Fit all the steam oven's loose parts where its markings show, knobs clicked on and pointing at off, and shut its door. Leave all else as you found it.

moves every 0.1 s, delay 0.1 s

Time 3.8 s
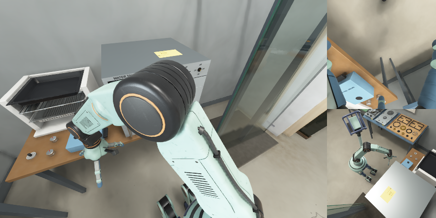C544 R427647306492599491434488426142t500391627i596555629m404555629e499534287 E468544

B503508493
R499501500 B504512489
B505516486
B506519482
B507522479
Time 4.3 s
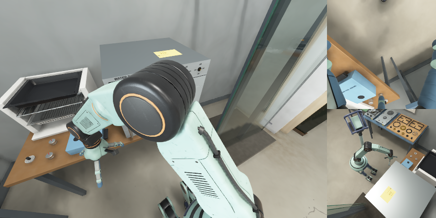C544 R427647306492599491434488426142t500391627i596555629m404555629e498534287 E468544

B508525476
B510528474
B511530472
B511532470
B511534467
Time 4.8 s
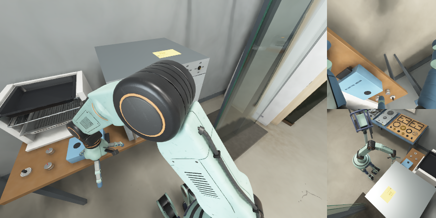C544 R427647306492599491434488426142t500391627i596555629m404555629e499534287 E468544

B512536466
B513537466
B513537465
B513537465
B513537465
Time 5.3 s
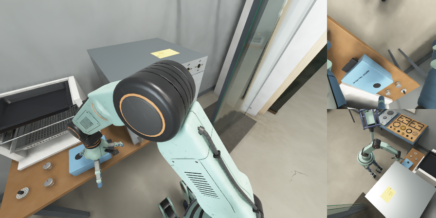C544 R427647306492599491434488426142t500391627i596555629m404555629e499534287 E468544

B513537465
B512535467
B511534468
B511533469
B511531471
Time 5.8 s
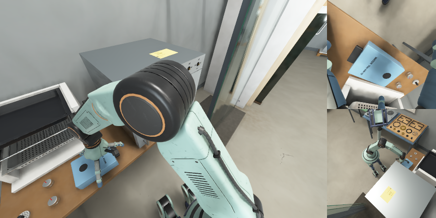C544 R427647306492599491434488426142t500391627i596555629m404555629e499534287 E468544

B510529473
B509525476
B507522478
B506520481
B505517485
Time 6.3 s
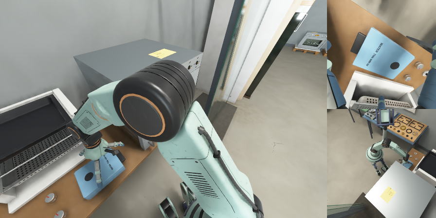C544 R427647306492599491434488426142t500391627i596555629m404555629e499534287 E468544

B504512489
B503508492
B502504496
hold
hold
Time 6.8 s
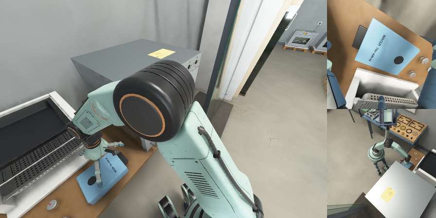C544 R427647306492599491434488426142t500391627i596555629m404555629e499534287 E468544

R502511500
R503524499
R503531500
R503532500
R502529500
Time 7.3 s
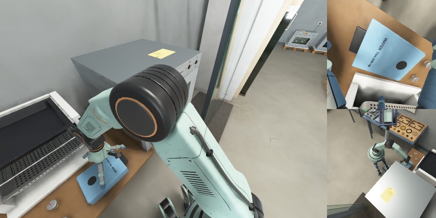C544 R428657306492599491434488426142t500391627i596555629m404555629e494538289 E468544

R500524500
R500521500
R500517500
R500509500
hold
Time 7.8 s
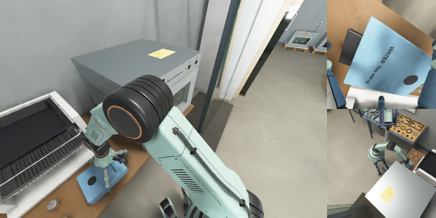C544 R428669306492599491434488426142t500391627i596555629m404555629e490543291 E468544

hold
R500500500t500505505i495497504m505497504
hold
Rt500505504
Rt500508505i496498502m504498502
